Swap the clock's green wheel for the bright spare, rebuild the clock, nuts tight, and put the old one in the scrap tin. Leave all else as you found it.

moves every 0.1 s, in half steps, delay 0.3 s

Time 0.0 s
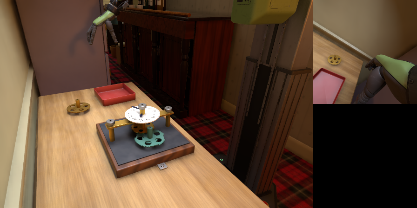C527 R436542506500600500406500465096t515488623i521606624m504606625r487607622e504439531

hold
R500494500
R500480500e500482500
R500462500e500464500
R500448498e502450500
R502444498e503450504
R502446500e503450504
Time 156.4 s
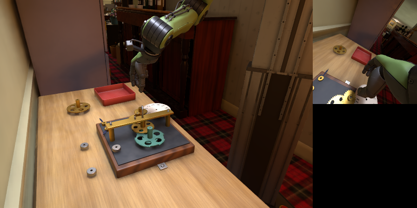C527 R482565423492600497465500594044t515518624i523576625m506576625r490540566e533505462

hold
hold
B500500505
B500500519
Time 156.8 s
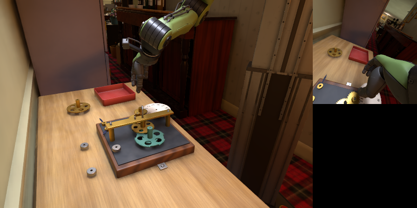C527 R482565422486599497476500597044t515518624i523576625m506576625r490540566e533505460

B500500538
R501498496 B500500554
B500500560
B500500555
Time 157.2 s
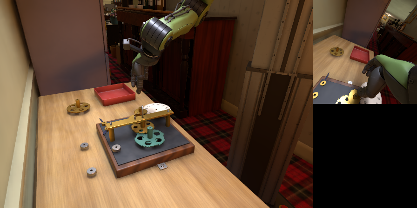C527 R482565418486599496473500596044t515518624i523576625m506576625r490540566e533505459

B500500540
B500500520
R499500504
R499502504
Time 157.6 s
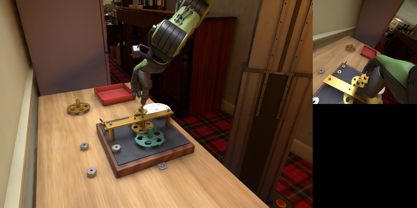C527 R487565396487599494458500591044t515518624i523576625m506576625r490540566e530505445

hold
hold
hold
R500512500500500498500
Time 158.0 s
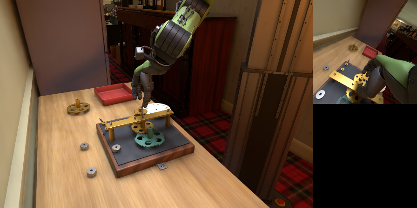C527 R487565394487599494456500590044t515518624i523576625m506576625r490540566e529505442

R498526500503500494500
R498542498505500489500
R498552498506500487500
R498550498505500489500
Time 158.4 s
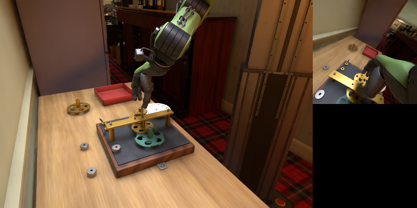C527 R487567395488599494456500590044t515518624i523576625m506576625r490540566e530506442

R498540498505500491500
R498530498503500492500
R500522500503500494500
hold
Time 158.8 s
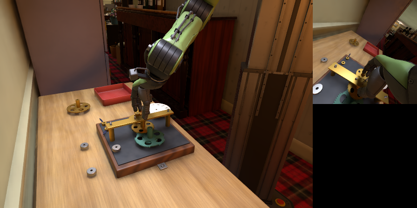C527 R487577394497600498456500590044t515518624i523576625m506576625r490540566e531507436

hold
hold
hold
R500500500
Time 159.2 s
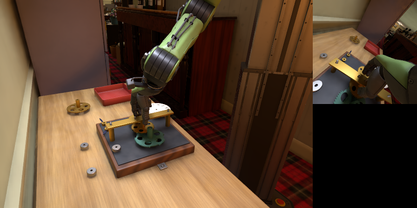C527 R487581394500600500456500590044t515518624i523576625m506576625r490540566e532508432

R500502500500498498500
hold
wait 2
Rt500506500i500495500m500495500
hold
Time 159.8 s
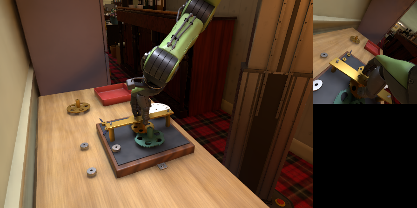C527 R487581394501600500455500589044t515518624i523576625m506576625r490540566e532508432

Ri500495500m500495500
Rt500504500i500495500m500495500
Rt500503500i500495500m500495500
Rt500503500i500495500m500495500
Rt500503500i500495500m500495500
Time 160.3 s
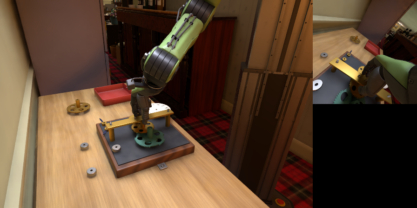C527 R487581394501600500455500589034t515523624i523571625m506572625r490540566e532508432

Rt500503500i500499500m500499500
R500500500i500498499m500498499
Rt500510497i499494498m500495498r500500498
Rt501518494i499490497m500491496r500500497
Rt502520493i499489497m500490496
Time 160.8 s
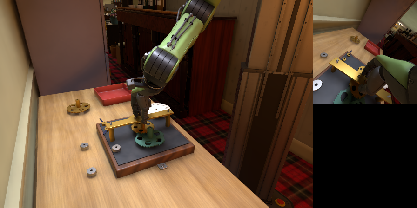C527 R487581394501600500455500589026t515526624i524566625m506567625r490540566e532508432

Rt502520494m499490496r500500497
Rr500500497
R500494500500500502500
R502488500499500504500r500500497
R502482500497500506500
R502478500497500506500r500501497
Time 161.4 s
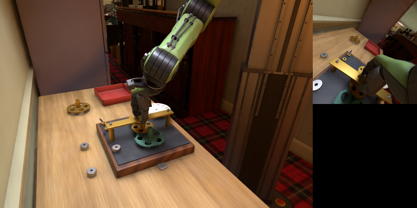C527 R487581394501600500455500589023t515527624i524565625m506565625r490540562e532508432

R502474500497500506500
R502472500497500506500
R502468500497500508500m500491497r500501498
R502460500495500509500
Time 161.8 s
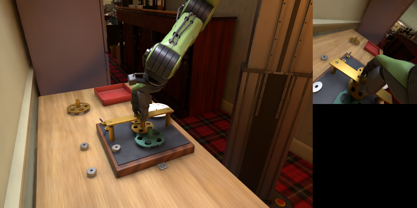C527 R487578395498600499455500590023t515527624i524565625m506565625r490540559e531507435

R502458500495500509500
R504462501497500508500r500501499
R504474501497500506500
hold
